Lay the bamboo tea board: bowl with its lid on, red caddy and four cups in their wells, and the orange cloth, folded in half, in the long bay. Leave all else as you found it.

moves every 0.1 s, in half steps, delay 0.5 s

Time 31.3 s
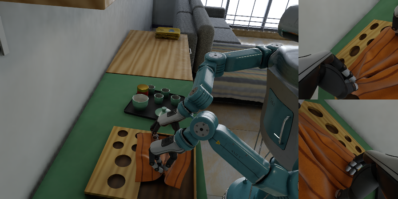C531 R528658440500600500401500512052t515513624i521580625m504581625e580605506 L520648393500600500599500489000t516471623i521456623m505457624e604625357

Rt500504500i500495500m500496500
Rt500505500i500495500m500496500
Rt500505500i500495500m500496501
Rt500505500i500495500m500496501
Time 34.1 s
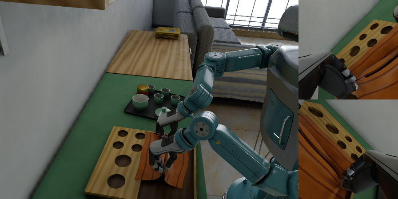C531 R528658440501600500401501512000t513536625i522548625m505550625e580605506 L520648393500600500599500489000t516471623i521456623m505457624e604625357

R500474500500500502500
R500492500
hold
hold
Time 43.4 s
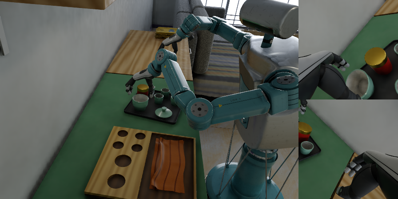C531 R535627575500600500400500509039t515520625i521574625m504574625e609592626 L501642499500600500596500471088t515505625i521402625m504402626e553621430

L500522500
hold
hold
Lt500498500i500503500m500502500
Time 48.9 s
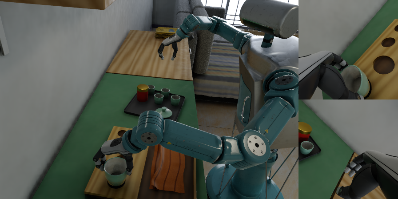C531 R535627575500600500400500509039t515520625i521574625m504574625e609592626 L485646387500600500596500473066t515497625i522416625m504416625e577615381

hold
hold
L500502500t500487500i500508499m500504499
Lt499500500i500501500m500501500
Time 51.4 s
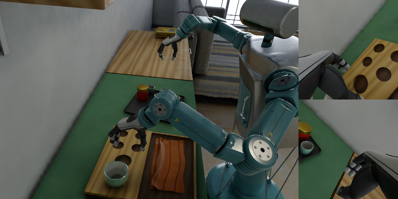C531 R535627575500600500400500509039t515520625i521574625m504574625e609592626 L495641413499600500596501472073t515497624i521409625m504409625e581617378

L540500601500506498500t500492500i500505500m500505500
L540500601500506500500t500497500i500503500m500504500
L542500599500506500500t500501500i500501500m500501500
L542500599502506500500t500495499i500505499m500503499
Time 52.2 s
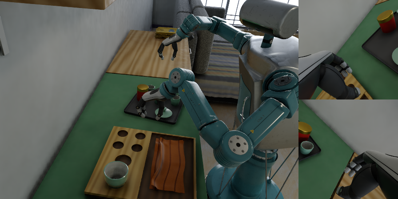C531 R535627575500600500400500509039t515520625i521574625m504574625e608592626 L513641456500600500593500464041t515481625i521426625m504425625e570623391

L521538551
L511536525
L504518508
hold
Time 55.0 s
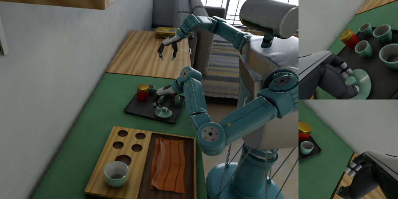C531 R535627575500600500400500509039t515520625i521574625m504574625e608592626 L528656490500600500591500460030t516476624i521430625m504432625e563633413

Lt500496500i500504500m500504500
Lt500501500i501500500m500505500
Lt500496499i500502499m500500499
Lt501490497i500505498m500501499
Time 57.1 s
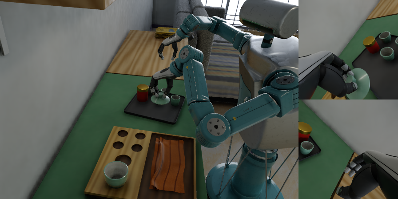C531 R535627575500600500400500509039t515520625i521574625m504574625e609592626 L521629474500600500592500460014t515468624i521439625m504440625e560619404

L462500407
L462500405500498502500
L462500405500498502500
L462498405e519482477
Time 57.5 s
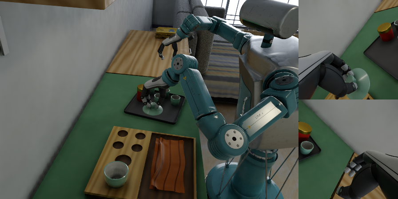C531 R535627575500600500400500509039t515520625i521574625m504574625e609592626 L513629453500600501592500461014t515468624i521439625m504440625e568618391

L462498407500498500500
L462500407
L462502407
L462502405498498502500
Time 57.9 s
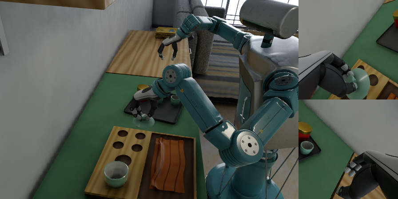C531 R535627575500600500400500509039t515520625i521574625m504574625e609592626 L504629432500600500593500463014t515468624i521439625m504440625e574617383

L463506410
L467514416
L474526438
L484532463
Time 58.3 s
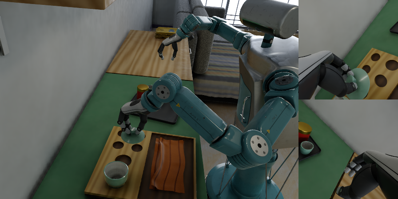C531 R535627575500600500400500509039t515520625i521574625m504574625e609592626 L496629412500600501593500464014t515468624i521439625m504440625e577613380

L493522484
hold
hold
hold
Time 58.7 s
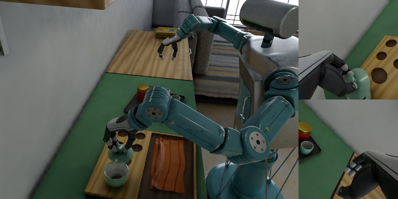C531 R535627575500600500400500509039t515520625i521574625m504574625e609592626 L488631392500600500593500465014t515468624i521439625m504440625e575611381

L500506500
L502514500
L502516500
L500516500
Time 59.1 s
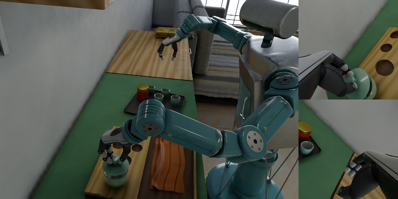C531 R535627575500600500400500509039t515520625i521574625m504574625e608592626 L486635387500600500594500465014t515468624i521439625m504440625e574611382

L500516502
L500514502
L500508500
hold
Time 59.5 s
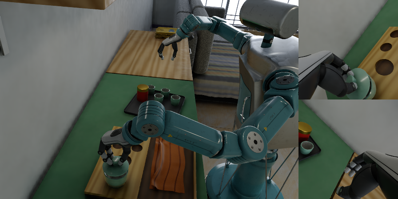C531 R535627575500600500400500509039t515520625i521574625m504574625e609592626 L486637387500600500594500465014t515468624i521439625m504440625e574612382

hold
L500502500t500490497i500507498
Lt500496499i500502499m500501499
Lt500501500i500499500m500499500
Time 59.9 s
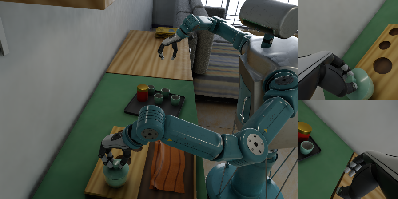C531 R535627575500600500400500509039t515520625i521574625m504574625e608592626 L486640387499600500594500465014t515468624i521439625m504440625e575614382

L500500500t500501500i500499500m500498500
Lt500502500i500498500m500498500
Lt500502500i500498500m500498500
Lt500506500i500494500m500493500
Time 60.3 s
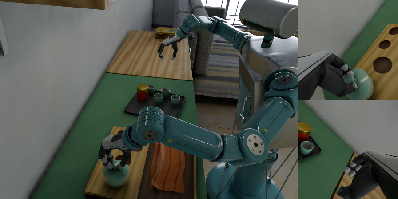C531 R535627575500600500400500509039t515520625i521574625m504574625e609592626 L486641387499600500594500465016t515469624i521438625m504439625e575614382

Lt500507500i500492500m500491500
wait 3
Lt501501500
L502496502
L501476512
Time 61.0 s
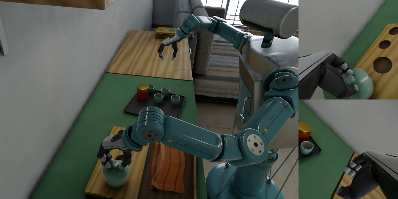C531 R535627575500600500400500509039t515520625i521574625m504574625e608592626 L486641387500600500594500465027t515475624i521432625m504433625e575614382

L504458530
L506458562
L511470589t500503500i500497500m501496500
L512486601502500498500
L514496605t500503500e489508511
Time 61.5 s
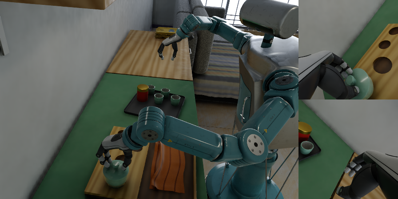C531 R535627575500600500400500509039t515520625i521574625m504574625e608592626 L486640387500600500594500465034t515478624i521428625m504429625e575614382

L511500607t500506500i500495500m500495500
L511500607500500500500t500503500i500497500m500497500
L514498605t500508500i500492500m500493500
L513498607t500502500i500498500m500498500
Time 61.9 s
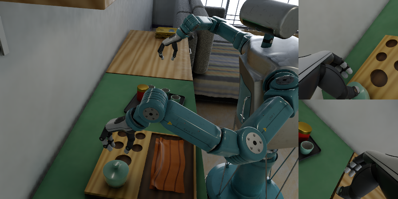C531 R535627575500600500400500509039t515520625i521574625m504574625e608592626 L487632400499600499594500465035t515479624i521428625m504428625e574613382

L511500607500498500500t500507500i500493500m500493500
L511500607t500502500i500499500m500498500
L514500605t500507500i500493500m500493500
L514500605t500507500i500494500m500494500
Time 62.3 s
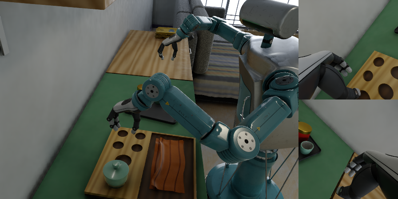C531 R535627575500600500400500509039t515520625i521574625m504574625e608592626 L490632423500600500594500465046t515484624i522423625m504422625e571615386

L511500607
L511500607t500503500
L514500605e474492567
L514500605502498500500e476490571
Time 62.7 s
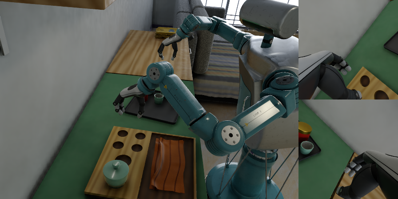C531 R535627575500600500400500509039t515520625i521574625m504574625e608592626 L493632446500600500594500466057t515489624i522417625m504417625e564617396

L511500607e477492577
L511502607500500500500
L512500605
L514500605
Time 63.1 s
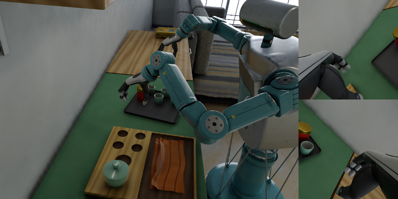C531 R535627575500600500400500509039t515520625i521574625m504574625e608592626 L496632469500600500594500466069t515495624i522411625m504411625e557618410

L514508605
L512520597
L510532569
L506536540
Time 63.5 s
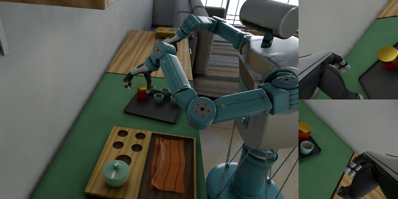C531 R535628575500600500400500509039t515520625i521574625m504574625e608592626 L499632493500600500594500467069t515496624i522411625m504411625e552616427

L501526518
L500510506
hold
hold
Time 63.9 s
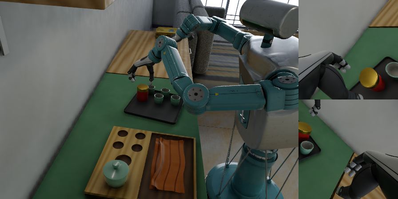C531 R535627575500600500400500509039t515520625i521574625m504574625e608592626 L501634515501600500594499467069t515496624i522411625m504411625e552614445

L500524498
L500548498
L500556498e507526488
L500550500e507520490
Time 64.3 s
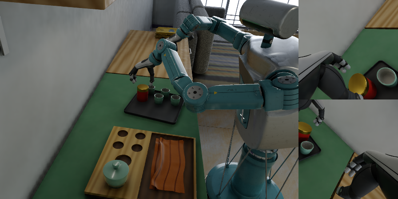C531 R535627575500600500400500509039t515520625i521574625m504574625e608592626 L502639521500600500594500467069t515496624i522411625m504411625e553616449

L500530500
L500510500
hold
Lt500496500i499503500m500503500
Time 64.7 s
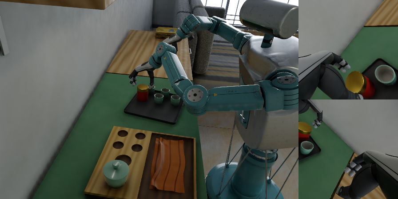C531 R535627575500600500400500509039t515520625i521574625m504574625e608592626 L502644520500600500594500467069t515496624i522411625m504411625e553619448

Lt500494500i499506500m500505500
Lt500494500
Lt500494500i500505500m500505500
Lt500495500i500505500m500505500
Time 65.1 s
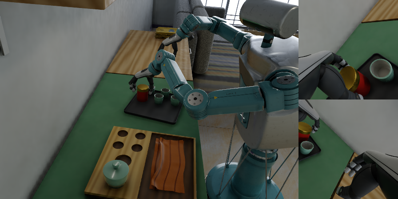C531 R535627575500600500400500509039t515520625i521574625m504574625e609592626 L502651520500600500594500467069t515496624i522411625m504411625e554622447

Lt500496500i500505500m500505500
Lt500496500i500505500m500505500
Lt500501500i501500500m500504500
Li500499500m500504500
Lt500495500i500503500m500501500
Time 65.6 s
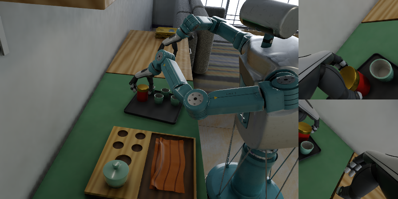C531 R535627575500600500400500509039t515520625i521574625m504574625e609592626 L502651520500600500594500467058t515490624i521417625m504416625e554622447

Lt501484498i500510499m500502499
Lt502475496i500515498m500505499
Lt502475496i499515498m500507499
L500496498t502475495i499517497m500509498
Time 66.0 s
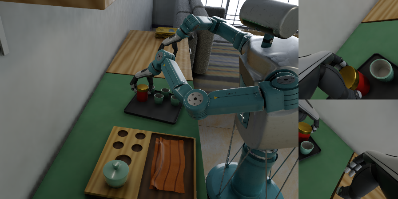C531 R535627575500600500400500509039t515520625i521574625m504574625e609592626 L502651520500600500594500467052t515488624i521420625m504421625e554622447

L498476494
L497452486
L496440462
L492444433
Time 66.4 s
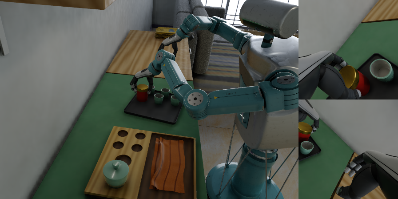C531 R535627575500600500400500509039t515520625i521574625m504574625e609592626 L502651520500600500594500467049t515485624i522421625m504421625e554622447

L489464413
L488482403
L488494401
L488500399e511504419
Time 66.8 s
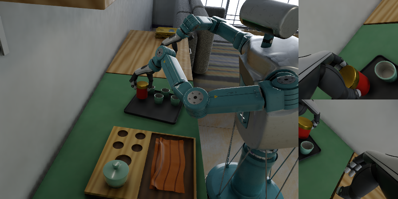C531 R535627575500600500400500509039t515520625i521574625m504574625e609592626 L502644518500600500594500467048t515485624i521421625m504422625e553620446

L488500399e515502419
L488500399e519504423
L488500401e522504429
L488500401500498500500e526500431
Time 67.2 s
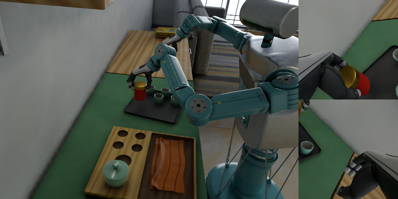C531 R535627575500600500400500509039t515520625i521574625m504574625e609592626 L499637499500600500594501467048t515485624i521421625m504422625e553618433

L488500399
L488500399
L488500401
L488500401
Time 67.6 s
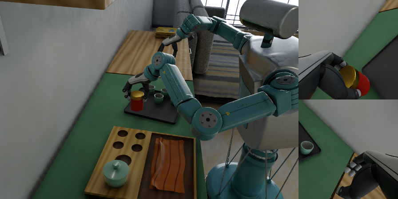C531 R535628575500600500400500509039t515520625i521574625m504574625e608592626 L497638477500600500594500467048t515485624i521421625m504422625e556620415

L488498399
L488500399
L488500399
L488502399
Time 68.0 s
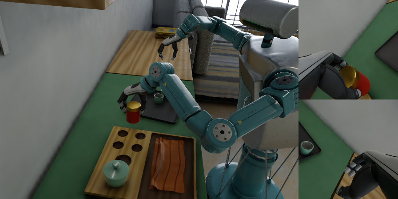C531 R535627575500600500400500509039t515520625i521574625m504574625e609592626 L494638455499600500595501467048t515485624i521421625m504422625e562620400

L488508403t501476495
L490516409498498500500
L492526433
L496532460
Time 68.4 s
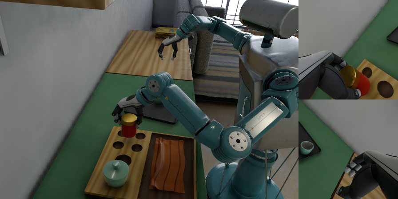C531 R535627575500600500400500509039t515520625i521574625m504574625e609592626 L491638433500600500594500467048t515485624i521421625m504422625e569619390

L499522482
L500506496500500500500
hold
hold
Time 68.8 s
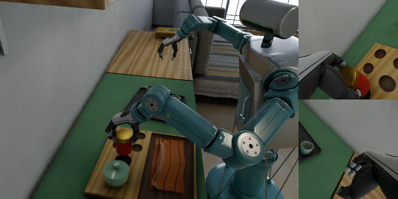C531 R535627575500600500400500509039t515520625i521574625m504574625e609592626 L489640412500600500595500468048t515485624i521421625m504422625e575617383

hold
hold
hold
hold
hold
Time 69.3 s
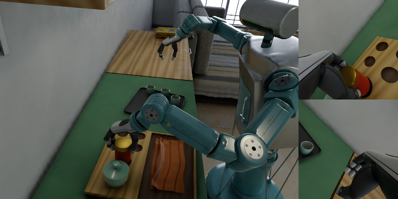C531 R535627575500600500400500509039t515520625i521574625m504574625e608592626 L489644409500600500595500468048t515485624i521421625m504422625e577618382

L500506500
L500512500
L500516500
L500516500
L500516500e504500496
L500514500
L500508498
hold
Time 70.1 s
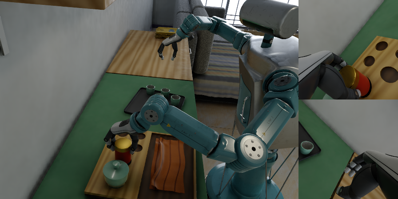C531 R535627575500600500400500509039t515520625i521574625m504574625e608592626 L489645409500600500595500468048t515485624i521421625m504422625e577619382

L500500500
hold
Lt501482497i499513498m501507499
Lt500494500i500505500m500502500
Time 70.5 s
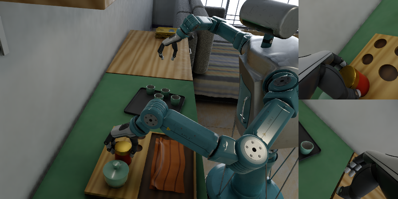C531 R535627575500600500400500509039t515520625i521574625m504574625e608592626 L489649409500600500595500468048t515485624i521421625m504422625e577619381

Lt500501500i500499500m500499500
Lt500501500m500499500
Lt500501500i500498500m500498500
Lt500502500i500498500m500498500
Lt500506500i500494500m500494500
Lt500508500i500492500m500493500
Lt500506500i500495500m500494500
Lt501502500
L500496500
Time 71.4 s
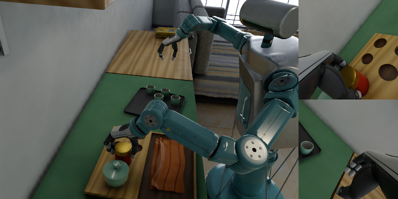C531 R535627575500600500400500509039t515520625i521574625m504574625e608592626 L489649409500600500595500468053t515488624i521419625m504420625e578620381

L502472504
L503450512
L515456547
L525476582t500498500i500502500m500501500
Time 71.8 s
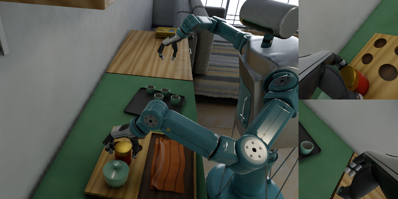C531 R535627575500600500400500509039t515520625i521574625m504574625e608592626 L489649409500600500595500468067t515495624i521412626m504413625e578620381

L530492600t500495500
L532498604500502500500t500498500m500502500
L534500604t500497500i500502500
L532500604502502498500t500493500i500505500m500503500
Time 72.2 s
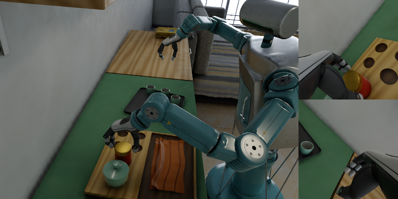C531 R535627575500600500400500509039t515520625i521574625m504574625e608592626 L489642411500600500595500468067t515494624i521412626m504412625e577618382

L532500604t500499500i500501500m500501500
L532500604500504500500t500494500i500503500m500503500e469506542
L532500604t500502500i499500500m500501500
L532500604i499500500
